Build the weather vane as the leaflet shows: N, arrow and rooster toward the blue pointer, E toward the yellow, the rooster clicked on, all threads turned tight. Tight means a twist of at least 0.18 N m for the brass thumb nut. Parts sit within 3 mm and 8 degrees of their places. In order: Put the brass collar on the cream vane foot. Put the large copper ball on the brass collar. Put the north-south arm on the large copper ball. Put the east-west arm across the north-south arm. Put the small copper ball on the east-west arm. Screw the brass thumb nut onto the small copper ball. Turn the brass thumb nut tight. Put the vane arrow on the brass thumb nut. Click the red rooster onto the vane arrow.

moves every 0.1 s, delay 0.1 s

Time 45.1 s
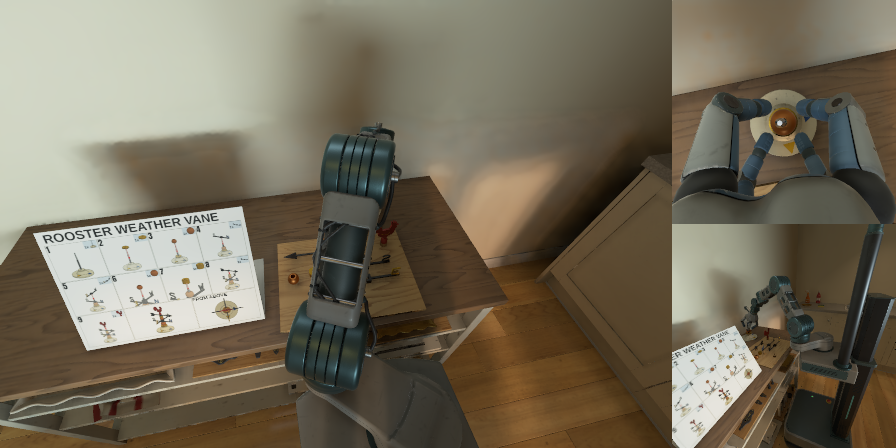C548 R517646427500585553570538440051t500465657i535500657m500535657r465500658e505561327 E487548

R499451493499499500500
R498460483t500504500i496500500m500496500r504500500
R497482468497497500500t500503499i496500499m500496499r505500498
R497504454495494499500t500503500i497500500m500497500r503500500
R496517449493491498500t500502500i496500499m500496499r505500499
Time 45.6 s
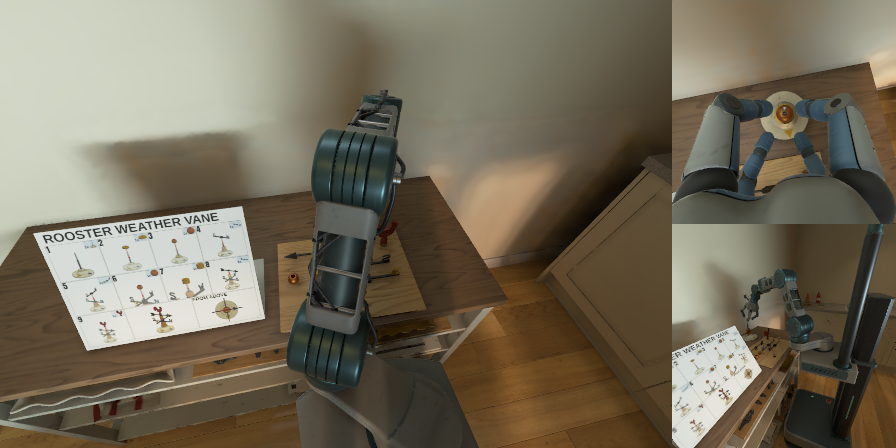C548 R516628417498586551572536441045t500468657i532500657m500532657r468500657e502553314 E487548

R496522448492489498500t500499501i501500501m500501501r499500501
R496525450490487497500t500503499i495500498m500495498r505500498
R496527451488487495500t500500501i501500501m500501501r498500501
R495529453485487494500t500500501
R496531454481487494500t500499500
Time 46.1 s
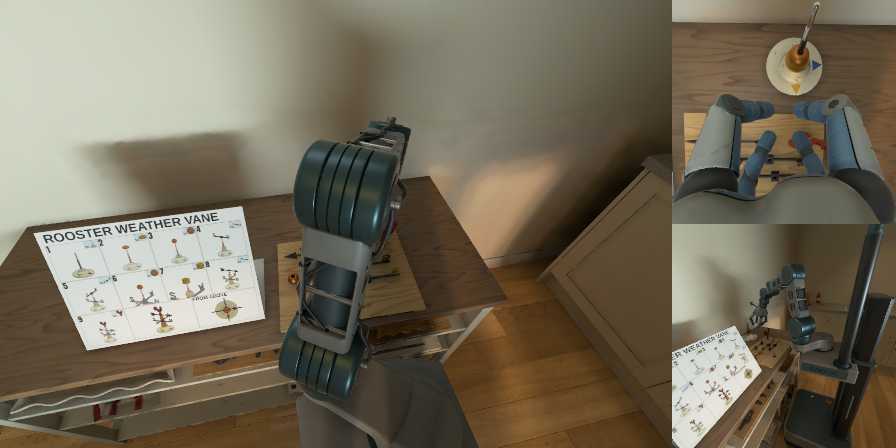C548 R514640390495593536586522453041t500469657i530500657m500530657r470500657e500550303 E487548

R496534456478489495500r499500500
R496537460477491495500
R497539466482494497500e499510517
R498539473489497498500
R499530482
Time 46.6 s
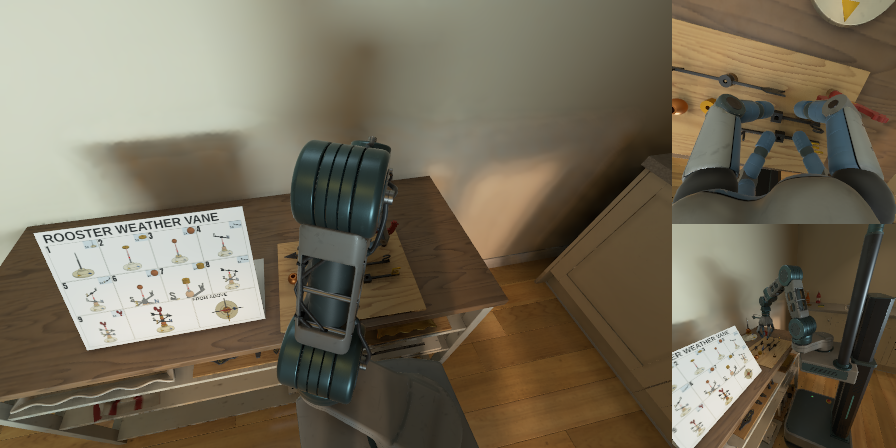C548 R513660368500600502593501464043t500469657i531500658m500531658r469500657e499554309 E487548

R499520492499499500500
R500510498
hold
hold
R500500500
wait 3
R499505500
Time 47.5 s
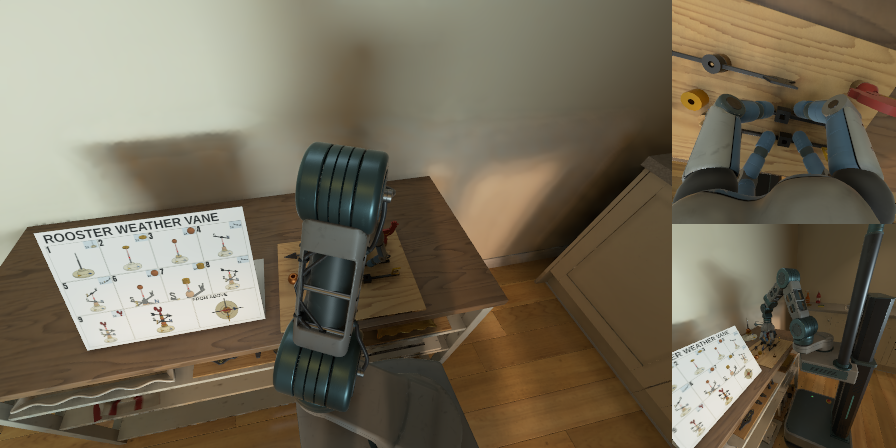C548 R513667365500600500594500465043t500469657i531500658m500531658r469500657e500555311 E487548

R498509499499501500500
R499512499
R500512500t500505501i493500500m500494500r505500501
R500509500t500511501i488500500m500488500r512500501
R500504500t500511500r511500500
